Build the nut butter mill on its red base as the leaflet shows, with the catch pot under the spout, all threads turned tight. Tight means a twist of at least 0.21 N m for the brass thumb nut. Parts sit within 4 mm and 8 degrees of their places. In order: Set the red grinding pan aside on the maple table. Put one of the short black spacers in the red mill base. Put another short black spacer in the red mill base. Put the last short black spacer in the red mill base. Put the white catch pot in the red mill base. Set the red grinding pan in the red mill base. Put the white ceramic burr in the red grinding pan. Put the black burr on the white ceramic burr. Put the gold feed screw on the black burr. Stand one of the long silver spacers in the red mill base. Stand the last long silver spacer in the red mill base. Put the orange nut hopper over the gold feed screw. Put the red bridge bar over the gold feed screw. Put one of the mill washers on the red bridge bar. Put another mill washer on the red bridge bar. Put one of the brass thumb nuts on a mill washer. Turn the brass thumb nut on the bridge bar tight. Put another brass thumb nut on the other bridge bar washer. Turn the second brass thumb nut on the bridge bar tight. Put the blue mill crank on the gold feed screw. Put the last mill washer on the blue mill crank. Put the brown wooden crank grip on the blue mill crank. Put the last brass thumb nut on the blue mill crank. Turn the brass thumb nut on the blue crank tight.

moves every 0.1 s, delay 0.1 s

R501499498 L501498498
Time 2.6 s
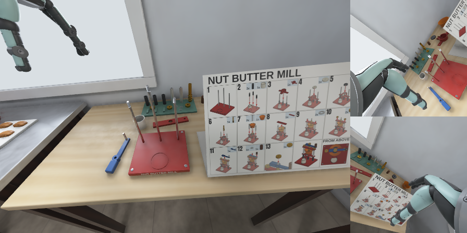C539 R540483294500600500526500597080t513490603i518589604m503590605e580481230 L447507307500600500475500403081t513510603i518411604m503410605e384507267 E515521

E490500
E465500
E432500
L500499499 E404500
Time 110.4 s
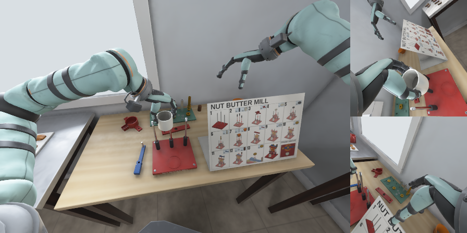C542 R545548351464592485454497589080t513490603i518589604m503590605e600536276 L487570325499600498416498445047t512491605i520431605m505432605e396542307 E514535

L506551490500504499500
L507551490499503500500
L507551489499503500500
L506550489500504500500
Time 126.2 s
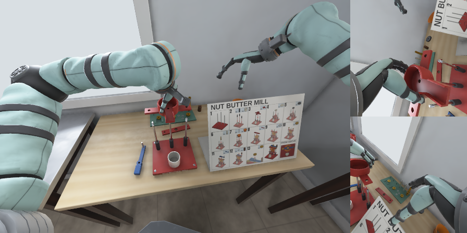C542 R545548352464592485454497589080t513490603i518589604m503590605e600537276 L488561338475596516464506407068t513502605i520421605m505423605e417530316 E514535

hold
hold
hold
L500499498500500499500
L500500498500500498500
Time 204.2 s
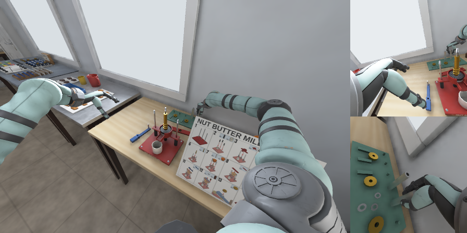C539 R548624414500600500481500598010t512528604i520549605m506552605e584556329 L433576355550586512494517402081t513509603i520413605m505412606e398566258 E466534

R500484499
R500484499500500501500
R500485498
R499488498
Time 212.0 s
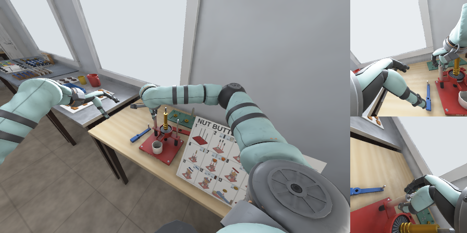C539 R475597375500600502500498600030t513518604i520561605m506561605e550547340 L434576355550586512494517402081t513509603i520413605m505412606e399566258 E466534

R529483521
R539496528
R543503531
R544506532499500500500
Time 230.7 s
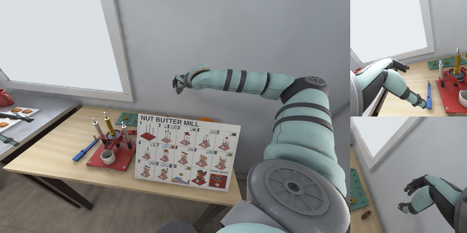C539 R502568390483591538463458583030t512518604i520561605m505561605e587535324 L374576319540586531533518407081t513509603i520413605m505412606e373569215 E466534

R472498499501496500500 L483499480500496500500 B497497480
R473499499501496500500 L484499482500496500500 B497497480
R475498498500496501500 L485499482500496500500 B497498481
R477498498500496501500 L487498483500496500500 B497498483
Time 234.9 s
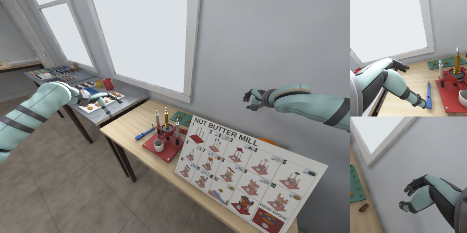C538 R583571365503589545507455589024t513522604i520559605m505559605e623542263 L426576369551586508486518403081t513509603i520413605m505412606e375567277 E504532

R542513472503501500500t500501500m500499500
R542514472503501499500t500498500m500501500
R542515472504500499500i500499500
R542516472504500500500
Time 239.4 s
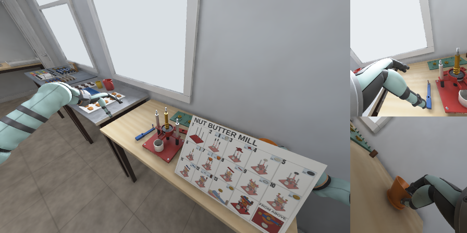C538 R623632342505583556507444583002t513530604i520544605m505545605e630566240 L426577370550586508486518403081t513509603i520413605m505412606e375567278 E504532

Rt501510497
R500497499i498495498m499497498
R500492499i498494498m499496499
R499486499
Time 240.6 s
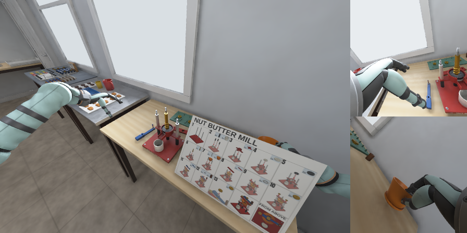C538 R623625342505583555507444583000t512531604i520543605m506545605e631560239 L426577370550586508486518403081t513509603i520413605m505412606e375567278 E504532

R499465499
R499456499
R500449498
R500446499
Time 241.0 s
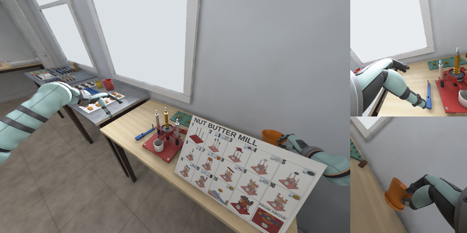C538 R623609342505583556507444583000t512531604i520542605m506545605e631550237 L426576369550586508486518403081t513509603i520413605m505412606e375567278 E504532

R499445499
R496445500
R488447501
R478452502501500500500
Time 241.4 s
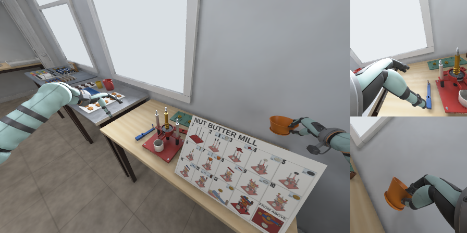C538 R622586343505583556507444583000t512531604i520542605m506545605e629536232 L426577370550586508486518403081t513509603i520413605m505412606e375567278 E504532

R466462504
R456473506500501501500
R450483507500501501500
R448488508501501501500e500511528
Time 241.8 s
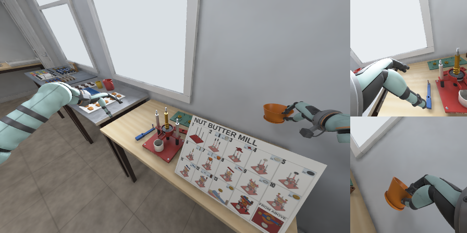C538 R606571345505583556508444582000t512531604i520542605m506545605e629533233 L426577370550586508486518403081t513509603i520413605m505412606e375567278 E504532

R448490508502501501500e498512533
R447490507501501501500e494513540
R447491507501501501500e491515544
R448490507e487513545
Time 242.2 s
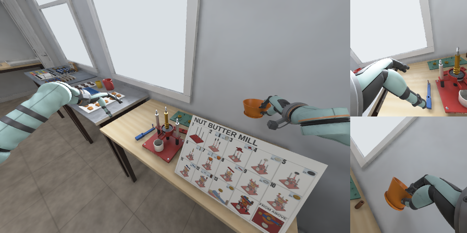C538 R583568349505582557510443582000t512531604i520542605m506545605e628538246 L426576369550586508486518403081t513509603i520413605m505412606e375567278 E504532

R448490506501501500500t503510497
R448490507501502500500
R448490508
R448491507501501501500
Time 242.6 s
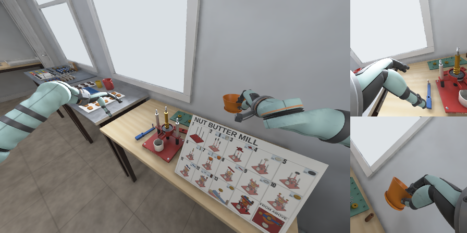C538 R560564353506582557512443581000t513531604i520542605m506545605e620543267 L426576369550586508486518403081t513509603i520413605m505412606e375566277 E504532

R448490506502501501500e461503544
R449490506502501501500e457499540
R448491506501501501500
R448493507501501501500
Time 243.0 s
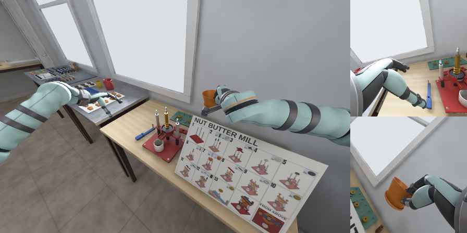C538 R534560357506581558515442580000t513531604i520542605m506545605e600545290 L426576369550586508486518403081t513509603i520413605m505412606e375567277 E504532

R448494507
R449496507501501500500e448500524
R449499507501502501500e449499519
R449502506e447501515
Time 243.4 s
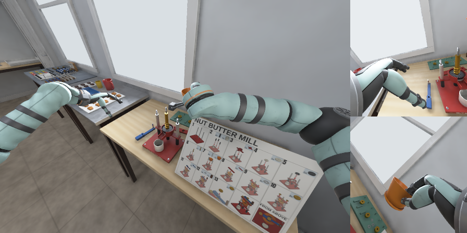C538 R514559361507581558516441579000t513531604i520542605m506545605e583545299 L426576369550586508486517403081t513509603i520413605m505412606e376567277 E504532

R449504506502501501500e446503511
R451506506e449503506
R457513505501500501500e456507502
R466521504501500501500e464511500
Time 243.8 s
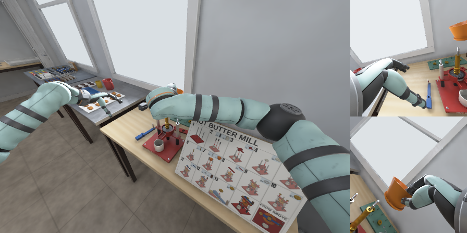C538 R491562364508580559518440578000t513531604i520542605m506545605e560546304 L426576369551586508486518403081t513509603i520413605m505412606e376567277 E504532

R483533502e479518500
R497541500e494522500
R503544500e497523500
R503544499e497523499
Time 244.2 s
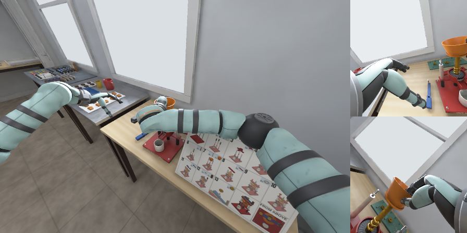C538 R484578366507580560519440578000t513531604i520543605m506545605e551553304 L426577369551586508486518403081t513509603i520413605m505412606e376567277 E504532

R502542498e496522498
R500538498e495520497
R501529498e494515498
R502519498
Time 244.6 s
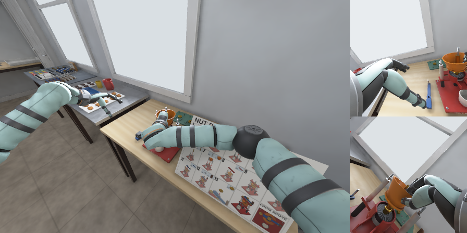C538 R484596366507580560519440578000t513531604i520543605m506545605e549563303 L426576369551586508486518403081t513509603i520413605m505412606e376567277 E504532

R502510499
hold
hold
hold
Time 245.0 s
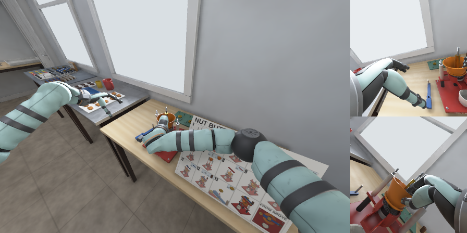C538 R484601366507580560519440578000t513531604i520543605m506545605e549566303 L426576369551586508486518403081t513509603i520413605m505412606e376567277 E504532

R501498498
hold
hold
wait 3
R502498498
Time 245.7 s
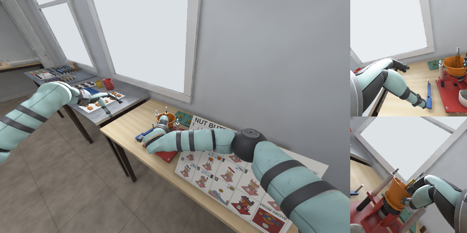C538 R484601366507580560519440578000t513531604i520543605m506545605e549566303 L426576369551586508486518403081t513509603i520413605m505412606e376567277 E504532

hold
hold
hold
R503498497497501501500
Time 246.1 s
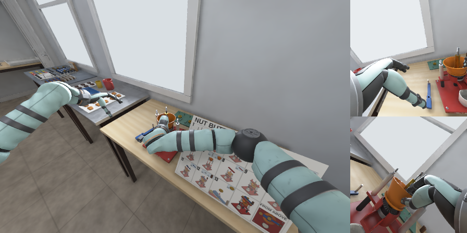C538 R485601365507580560519440578000t513531604i520543605m506545605e549566303 L426576369551586508486518403081t513509603i520413605m505412606e376567277 E504532

R505499496494501502500
R504501497496500502500
R502502499
R502501500
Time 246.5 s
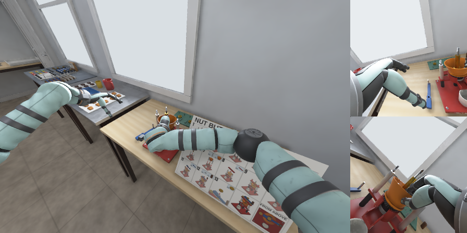C538 R486602365506583555521445581000t513531604i520543605m506545605e551566303 L426576369551586508486518403081t513509603i520413605m505412606e376567277 E504532

R501500500
R501500501
R501499501501500500500
R501500499503500500500
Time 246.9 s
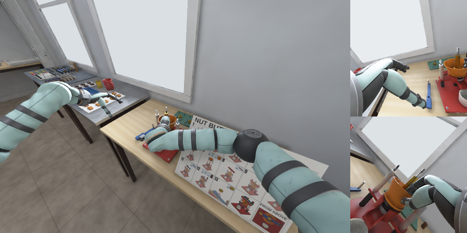C538 R486603366506583555521445581000t513531604i520543605m506545605e550566303 L426576369551586508486518403081t513509603i520413605m505412606e376567277 E504532

R501501497505500500500
R501502496505500500500
R500502496505500500500
R501502496506500499500
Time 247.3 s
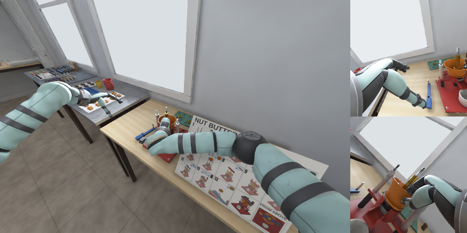C538 R486604365506580560521440577000t513531604i520543605m506545605e550568303 L426576369551586508486518403081t513509603i520413605m505412606e376567277 E504532

R501502496505500499500
R501501497503500500500
Re498497500
hold
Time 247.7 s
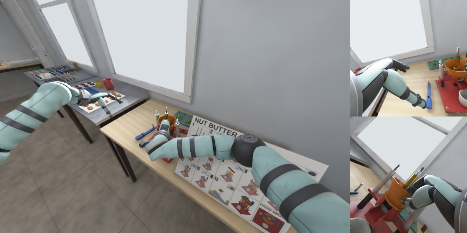C538 R486605364506576565520436574000t513531604i520542605m506545605e550570302 L426576369551586508486518403081t513509603i520413605m505412606e376567277 E504532

hold
hold
hold
Rt501505498i499497499m500498499
Rt501500500i500499500m500499500
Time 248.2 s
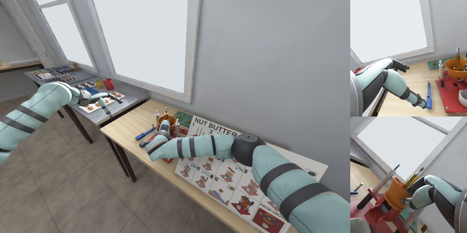C538 R486605365506576565520436574000t513531604i520543605m506545605e550569302 L426577369551586508486518403081t513509603i520413605m505412606e376567277 E504532

Rt500499500i500501500m500501500
Rt500499500i500502500m500502500
Rt500498500i500505501m500503500
Rt500498500i500504500m500503500
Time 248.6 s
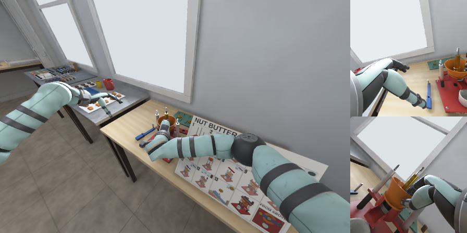C538 R486605365506576565520436574005t512528604i520544606m506547605e550569302 L426577369551586508486518403081t513509603i520413605m505412606e376567278 E504532

Rt501492500i500514499m500509500
Rt501489500i500518497m500510500
Rt500493500i500514498
Rt500498500i501506499
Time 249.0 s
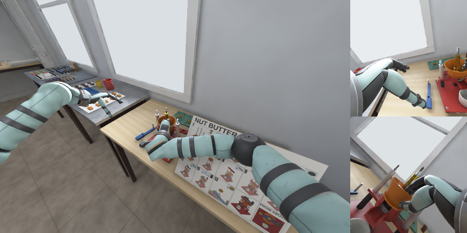C538 R486605365506576565520435574026t513519605i519559604m506557605e550569302 L426577369551586508486518403081t513509603i520413605m505412606e376567278 E504532

Ri501500501m500502500
hold
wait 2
R500491492
R500483486
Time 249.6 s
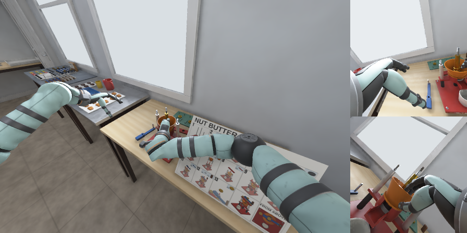C538 R486605365506576565520435574026t513520605i520559605m506559605e550569302 L426577369551586508486518403081t513509603i520413605m505412606e376567278 E504532

R502476483498496501500
R504471483495492503500e520483505
R507471486492490504500e527476505
R510472489491487505500e533475502
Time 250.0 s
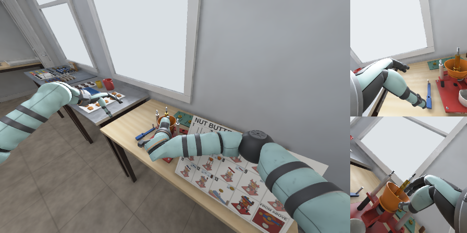C538 R486596358501578562517439577026t513520605i520559605m506559605e556566303 L426576369551586508486518403081t513509603i520413605m505412606e376567278 E504532

R511472490491485506500e536474499
R511472490490485506500e535474497
R511473489490486505500e534477495
R511472490490486505500e533479492
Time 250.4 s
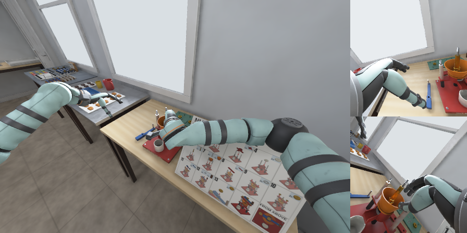C538 R490584353481586547502453588026t513520605i520559605m506559605e574552302 L426576369551586508486518403081t513509603i520413605m505412606e376567278 E504532

R511473490490485505500e531481490
R511473490490485506500
R512474490490485506500
R511473490490485506500
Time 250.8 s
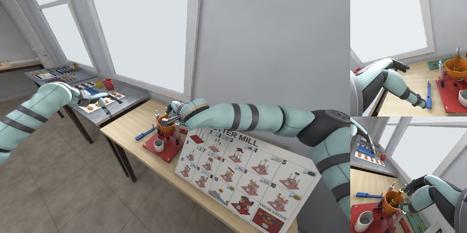C538 R493574349467589530488464592026t513520605i520559605m506559605e584547299 L426577369551586508486518403081t513509603i520413605m505412606e376567278 E504532

R511474490490486506500
R511474491491486505500
R510476491491486505500
R509478491492487505500
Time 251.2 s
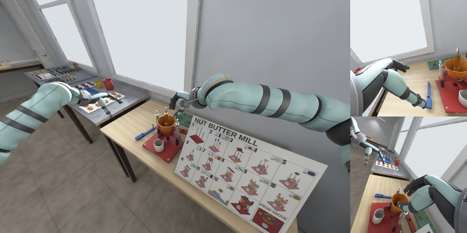C538 R497563344455589509470476592026t513520605i520559605m506559605e593541294 L426577369551586508486518403081t513509603i520413605m505412606e376567278 E504532

R507484494494491504500
R505491496496494502500
R503496497498497501500
hold
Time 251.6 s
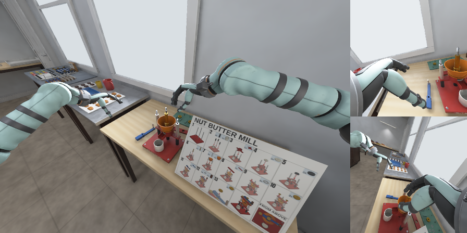C538 R499556341450586494458482589026t513520605i520559605m506559605e597540291 L426577369551586508486518403081t513509603i520413605m505412606e375567278 E504532

R501499498
hold
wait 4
R500499499
hold
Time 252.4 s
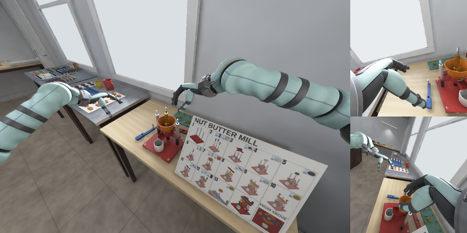C538 R500556341450586493457482589026t513520605i520559605m506559605e597540291 L426577369551586508486518403081t513509603i520413605m505412606e376567277 E504532

R501499498
hold
L501498499
L502496502502499501500
L504494506505499502500e502498504
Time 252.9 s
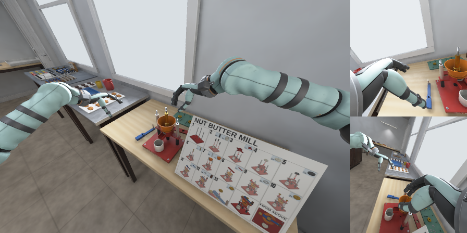C538 R500557341450586493457482589026t513520605i520559605m506559605e597540291 L426576370550586509486519403081t513509603i520413605m505412606e376567278 E504532

L506490511509498503500e503495506
L508486516512497503500e504493508
L511481519516498504500e505490510
L513477522520498506500e505490509
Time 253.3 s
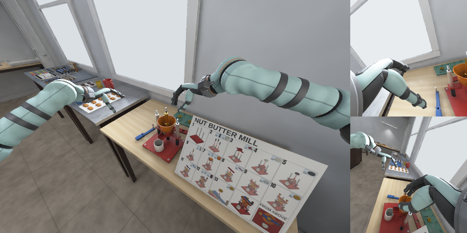C538 R500556341450586493457482589026t513520605i520559605m506559605e597540291 L428572376546586523488531406081t513509603i520413605m505411606e377564279 E504532

L515473523523499506500e506489510
L519470522526501506500e507488511
L523467519529504507500e508485512
L527466513531508508500e508485511
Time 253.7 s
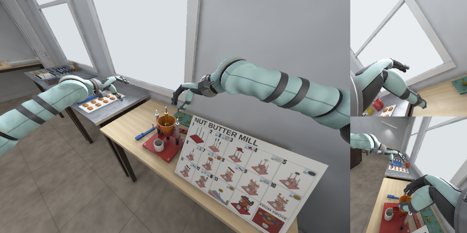C538 R500556341450586493457482589026t513520605i520559605m506559605e597540291 L435560387539576552483561423081t513509603i520413605m505411605e379559283 E504532

L532467505532513509500e508484510
L539471495532518510500
L545478484530524513500e509481509
L547489472527530516500
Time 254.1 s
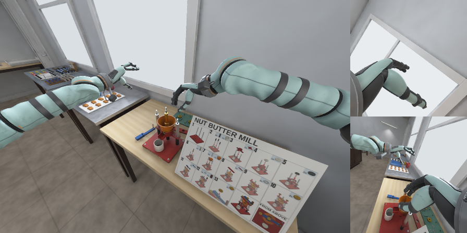C538 R500556341450586493457482589026t513520605i520559605m506559605e597540291 L453545388546548574456585472081t513509603i520413605m505411605e383550288 E504532

L544503460522535520500
L535510452519538523500
L524510448518539527500
L510507450517536531500e509475503
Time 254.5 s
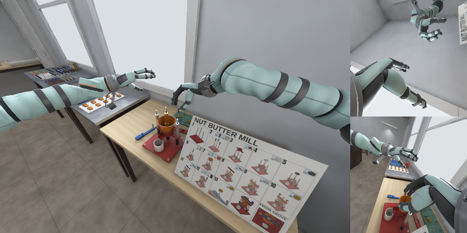C538 R500556341450586493457482589026t513520605i520559605m506559605e597540291 L468548371565545561431569523081t513509603i520413605m505411605e385541290 E504532

L495506455515532534500e507475499
L482506462511528535500e508476500
L471506470507523537500e508476498
L463504477504517537500e508476497
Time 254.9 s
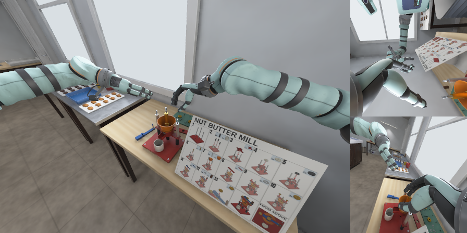C538 R500557341450586493457482589026t513520605i520559605m506559605e597540291 L461553352557571541429517569081t513509603i520413605m505411605e387527288 E504532

L457500482501511537500e507478495
L453495485499506535500e507480496
L454489487497501533500e506483495
L457484489497496529500e506483495
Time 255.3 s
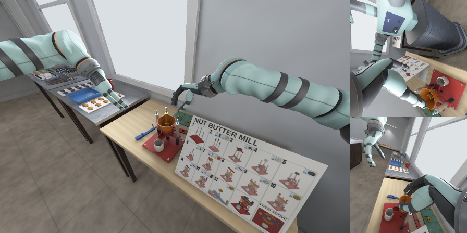C538 R500556341450586493457482589026t513520605i520559605m506559605e597540291 L443554346524590537437486576081t513509603i520413605m505411605e389520285 E504532

L462482490497493526500e505486495
L467481490497492522500e505488496
L473482491498492518500e504490496
L479484492499492514500e503492497
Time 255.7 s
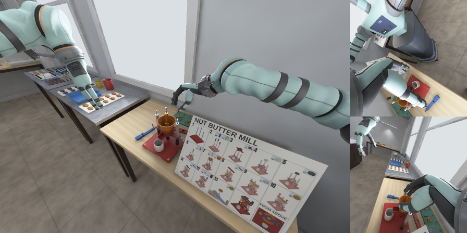C538 R500556341450586493457482589026t513520605i520559605m506559605e597540291 L425547342487593533438466571081t513509603i520413605m505411605e390514282 E504532

L485486493499493510500e503493498
L490489494499495507500e503495499
L495494496500497504500
L499497498
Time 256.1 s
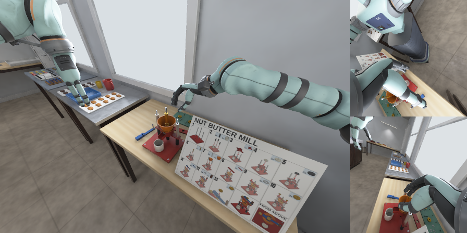C538 R500557341450586493457482589026t513520605i520559605m506559605e597540291 L418542339472591530437458565081t513509603i520413605m505411605e390511280 E504532

hold
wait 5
B500501498
B500506493
L501499499 B499512484
